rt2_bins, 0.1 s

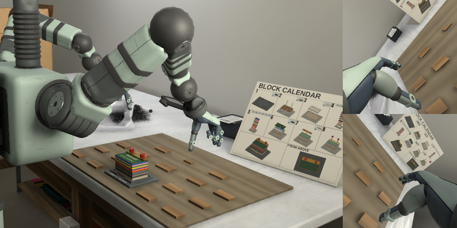R 464 -233 164, 0 0 -100, 100 0 0, 81, tips 13 -10 103, 20 88 105, 5 89 105, -8 34 55. L 473 236 170, 1 0 -100, -100 1 -1, 81, tips 13 11 103, 20 -85 105, 5 -90 106, -8 -34 55. Base. Camera -388 -1130 566, 61 75 -25, 78 -62 4

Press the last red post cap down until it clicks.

0 128 127 128 128 128 128 0 128 128 128 128 128 128 128 128 128 128 128 128 128 128 128 128 128 128 0 128 128 128 128 128 128 128 128 128 128 128 128 128 128 128
